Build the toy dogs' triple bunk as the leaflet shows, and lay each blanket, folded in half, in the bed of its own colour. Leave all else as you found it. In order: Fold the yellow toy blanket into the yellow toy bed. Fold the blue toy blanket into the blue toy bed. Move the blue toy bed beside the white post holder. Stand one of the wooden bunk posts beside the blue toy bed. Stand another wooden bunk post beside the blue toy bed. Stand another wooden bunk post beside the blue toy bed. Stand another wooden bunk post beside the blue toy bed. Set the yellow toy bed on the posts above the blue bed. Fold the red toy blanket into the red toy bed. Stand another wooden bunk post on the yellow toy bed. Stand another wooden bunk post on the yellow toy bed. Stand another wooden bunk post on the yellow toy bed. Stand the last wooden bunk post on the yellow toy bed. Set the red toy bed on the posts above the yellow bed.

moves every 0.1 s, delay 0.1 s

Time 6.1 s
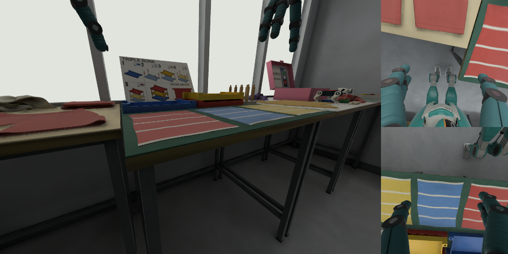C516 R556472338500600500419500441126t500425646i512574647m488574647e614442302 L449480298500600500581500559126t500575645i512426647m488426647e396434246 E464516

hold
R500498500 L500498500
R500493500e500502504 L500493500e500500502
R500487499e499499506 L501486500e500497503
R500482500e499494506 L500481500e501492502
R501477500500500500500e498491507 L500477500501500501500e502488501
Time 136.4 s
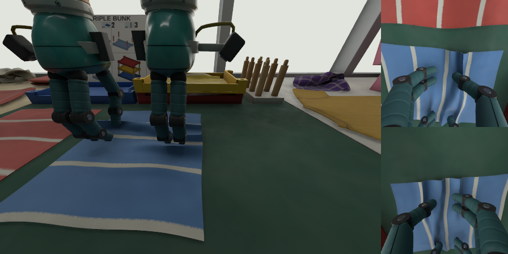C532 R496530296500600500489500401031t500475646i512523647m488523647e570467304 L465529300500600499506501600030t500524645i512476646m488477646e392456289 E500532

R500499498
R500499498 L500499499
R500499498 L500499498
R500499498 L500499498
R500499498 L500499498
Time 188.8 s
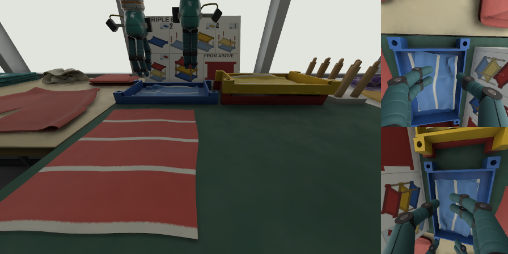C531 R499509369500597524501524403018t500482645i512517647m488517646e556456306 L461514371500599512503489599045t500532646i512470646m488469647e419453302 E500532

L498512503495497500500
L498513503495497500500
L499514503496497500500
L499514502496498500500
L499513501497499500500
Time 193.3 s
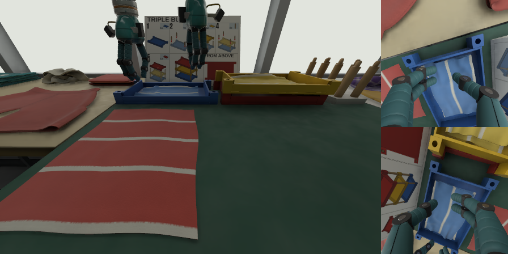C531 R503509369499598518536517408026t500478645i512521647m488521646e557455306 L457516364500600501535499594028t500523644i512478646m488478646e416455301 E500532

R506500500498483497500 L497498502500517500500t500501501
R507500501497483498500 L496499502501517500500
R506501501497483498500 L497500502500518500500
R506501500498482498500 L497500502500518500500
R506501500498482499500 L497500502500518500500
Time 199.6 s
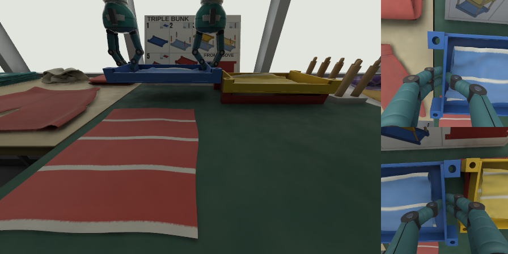C531 R513510365500600500600500500000t500491645i512507646m488507646e558457306 L451509365500600500600500500000t500507645i512491646m488491646e414452300 E500532

R502486468 L504487468
R505492461 L507492461
R508494456 L510493456
R510495456 L512495456
R512497459 L514498458
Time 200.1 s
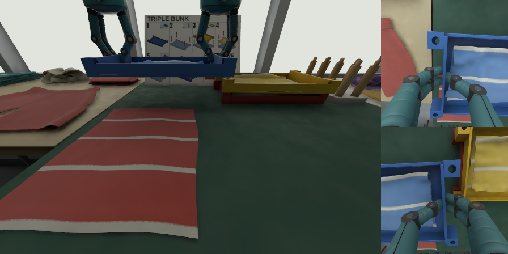C530 R517503346500600501600500500000t500491644i512507646m488507646e576452304 L454501346500600501600500500000t500507645i512491646m488491646e401446294 E500532

R516500461 L519500461
R522502463 L525501463e500495499
R528502465 L531502465e506495503
R533502467 L536503467
R536503471 L539503471
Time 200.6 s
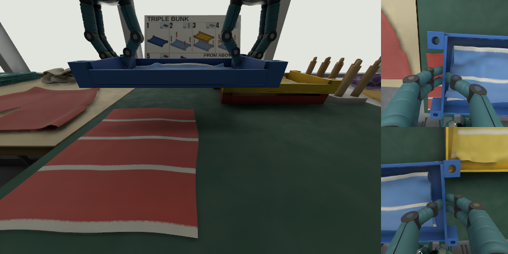C531 R529504325500600500600500500000t500491644i512507646m488507646e596453298 L466503325499600501600501500000t500507645i512491646m488491646e398445291 E500532

R537505476 L540504475
R537504482500500500500 L540504481
R536504487e531494472 L539504488
R536505491 L538504492
R535506494 L538505494
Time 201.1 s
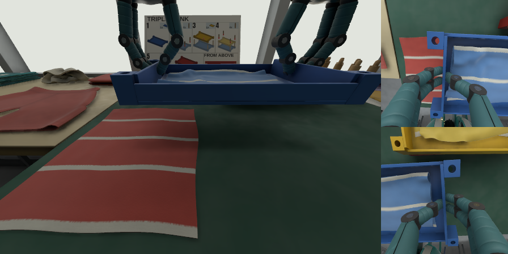C531 R550507315500600501600500500000t500491644i512507646m488507646e615451283 L487506314499600500600501500000t500507645i512491646m488491646e412445299 E500532

R536506496 L538507495e534501510
R535506496 L538507496t500482491i500517492m500517492
R535507497 L537507497
R534507498 L536507497
R533507499 L534507498
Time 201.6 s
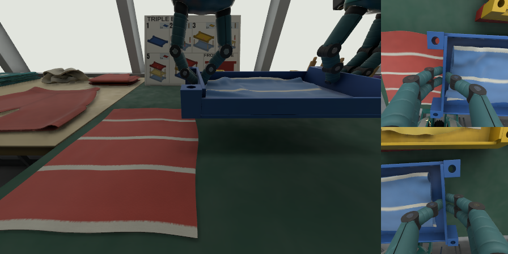C531 R569510312500600500600500500000t500491644i512507646m488507647e627449268 L506509312499600500600501500000t500507645i512491646m488491646e430447304 E500532

R529506499 L531506499
R518504499 L519504500
L507501500
hold
hold
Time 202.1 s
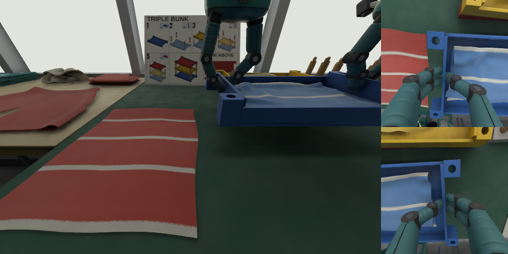C531 R579512312500600500600500500000t500491644i512507646m488507647e632448259 L516512312499600500600501500000t500507645i512491646m488491646e442449305 E500532

hold
B500497500
B500492500
B500486500
B500480500
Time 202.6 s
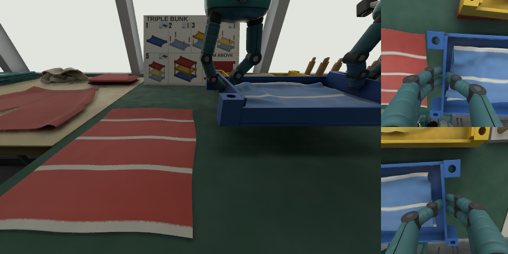C532 R580513311500600500600500500000t500491644i512507646m488507647e632449259 L517512311500600500600500500000t500507645i512491646m488491646e442450305 E500532

B500476500
B500472500
B500469500
B500467500
B500466501
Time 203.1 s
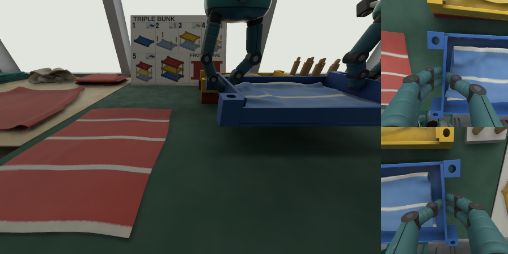C532 R580512310500600500600500499000t500491644i512507646m488507647e630448257 L517511311500600500600500499000t500507645i512491646m488491646e441449305 E500532

B500465501
B500465500
B500467500
B500470500
B500473500
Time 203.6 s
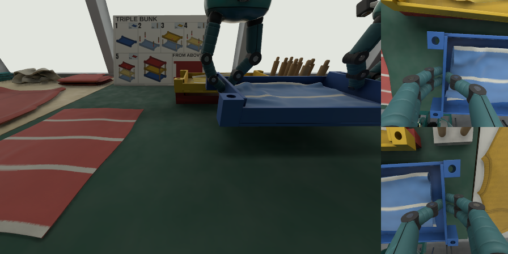C532 R583514312500600500600500499000t500491644i512507646m488507647e632449258 L520513312499600500600501499000t500507645i512491646m488491646e443450306 E500532

B500477500
B500482500
B500487500
B500493500
hold
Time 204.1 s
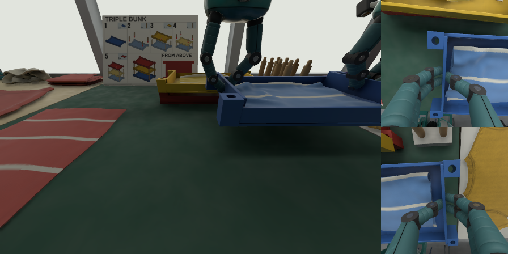C533 R579516309500600500600500497000t500491644i512507646m488507647e630452255 L517515311499600500600501498000t500507645i512491646m488491646e441453306 E500532

hold
hold
hold
hold
R499506500 L501506500
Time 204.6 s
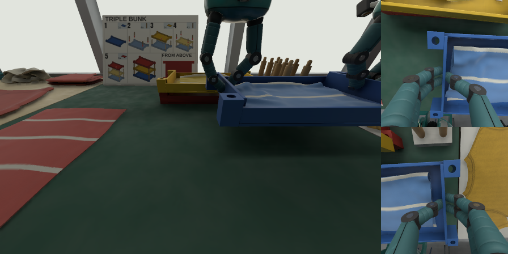C533 R579516309500600500600500497000t500491644i512507646m488507647e630452255 L516515311500600500600500498000t500507645i512491646m488491646e442453306 E500532

R499513500 L501513500
R499518500 L501517500
R499519501 L501518500
R499519500 L501519499
R499519500 L501519500
